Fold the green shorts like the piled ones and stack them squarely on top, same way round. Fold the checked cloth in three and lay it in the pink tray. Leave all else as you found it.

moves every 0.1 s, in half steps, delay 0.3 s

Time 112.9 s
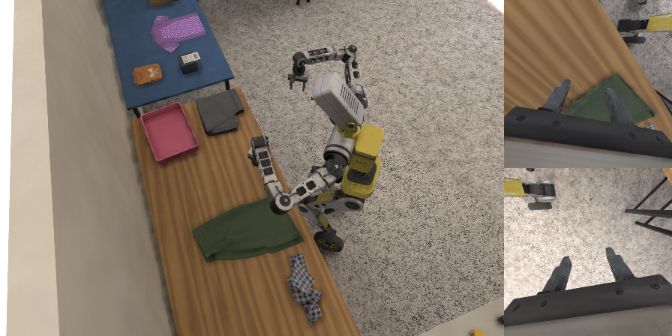C558 R548862602500600500403500525060e615817621 L493862468500600500583500444061e513826404

B487500500
B497500504
R496502501 B499500513
L500500500 B497500524
R499498498500498500500 B494500534
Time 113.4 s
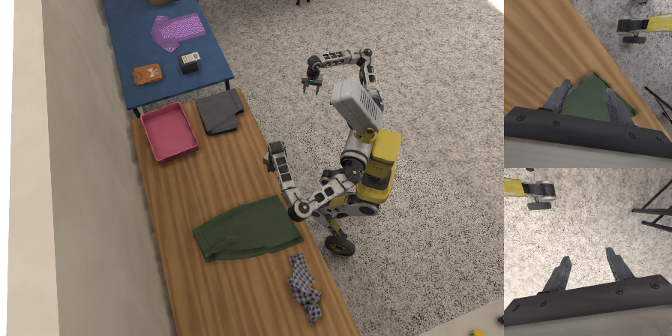C558 R563862595500600500403500525060e633817613 L508862461500600500583500444061e531826395

B491500544
R499500498 L501500498 B489499552
B488499560
B487499567
B486499572
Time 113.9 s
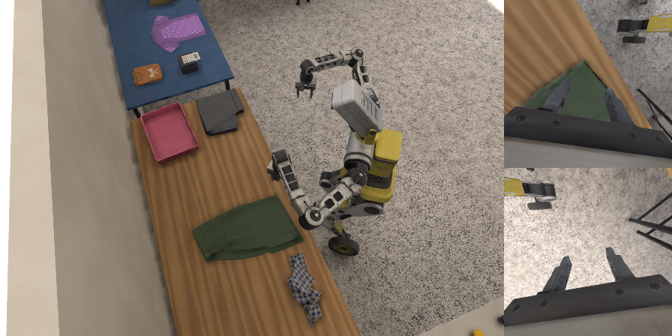C558 R553862586500600500401500513060e622817613 L514862447500600500589500454061e542825386

R499500498 B485499576
B484499579
B484499581
B484499581
L500500500 B485499579
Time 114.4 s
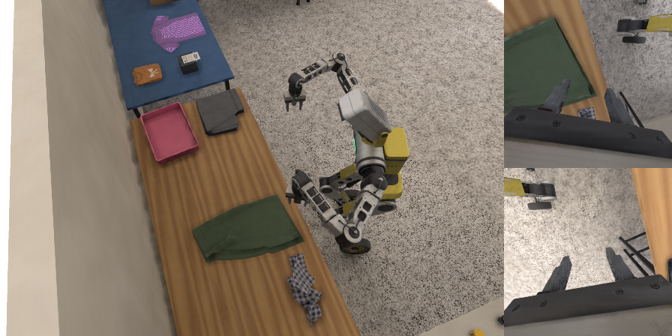C558 R536862562500600500401500486060e597817606 L536862418500600500598500479061e577826367

B485499576
B486499572
B487499567
B489499560
B490500552
